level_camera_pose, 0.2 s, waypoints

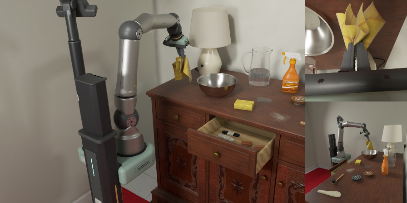R 129 519 1754, 22 93 28, -79 0 62, 3. Base. Camera 896, -3 41 91, 100 6 0
R532630689522593528421500562003 B500500500

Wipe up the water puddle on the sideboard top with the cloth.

R542622686523593528422501562005
